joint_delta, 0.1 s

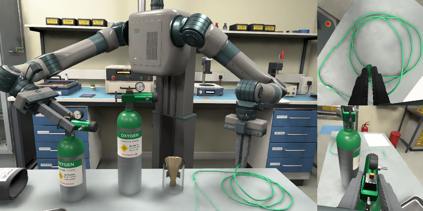R joints 66 12 -75 67 -58 69 -78, 594 144 251, -40 77 -50, 89 46 0, 33. L joints -47 35 40 135 51 -100 -1, 178 519 99, 0 0 -100, 5 100 0, 9. Torso joints 853. Base. Camera 946 774 472, -75 -63 -22, -65 76 2

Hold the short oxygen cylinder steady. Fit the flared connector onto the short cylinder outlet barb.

R500500500501500499500467 L555621462514576470666491 B500500500
